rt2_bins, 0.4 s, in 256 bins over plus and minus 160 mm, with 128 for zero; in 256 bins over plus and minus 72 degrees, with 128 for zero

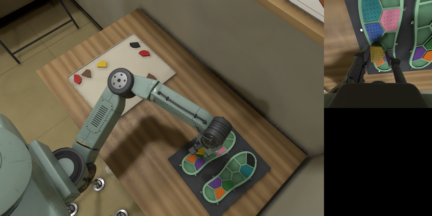R 658 -234 70, -1 1 -100, -20 -98 -1, 41. Base. Camera 393 -278 962, 27 30 -91, 75 -66 0

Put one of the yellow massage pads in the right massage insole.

0 137 52 125 128 128 148 189 128 128 128
